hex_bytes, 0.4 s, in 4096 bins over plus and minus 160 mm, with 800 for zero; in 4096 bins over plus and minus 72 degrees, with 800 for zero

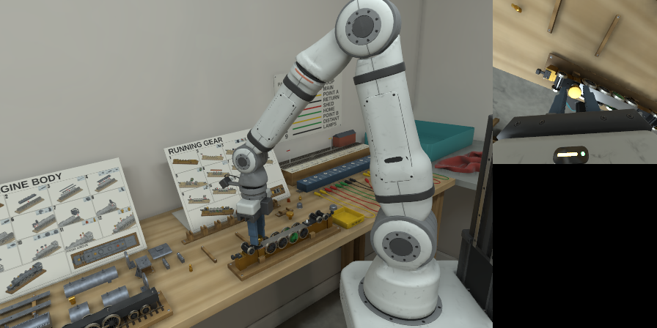R -9 460 735, 1 100 0, 46 0 89, 31. Base. Camera 1403, -3 33 94, 100 9 0

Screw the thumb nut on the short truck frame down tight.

8067FB8027F8804277B7E800800800
